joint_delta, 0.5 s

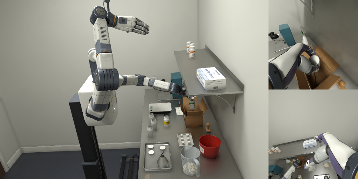R joints 149 36 -60 88 -82 101 -76, 338 -98 1826, 36 71 -60, 92 -37 11, 96, tips 15 -12 123, 21 106 124, 4 106 125, -13 107 122, -28 104 102. L joints 58 50 -67 89 18 -78 129, 690 394 1147, 57 -6 -82, -24 -97 -9, 36, tips 15 -19 124, 23 -70 125, 6 -71 125, -10 -43 56, -22 -41 51. Torso joints 927. Camera 431 -1293 2007, -11 91 -40, 99 7 -11

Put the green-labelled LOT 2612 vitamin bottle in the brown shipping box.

R500500500500500500501500 L525420520352551536447485t501483497i499507498m500509497r499500500l500500500
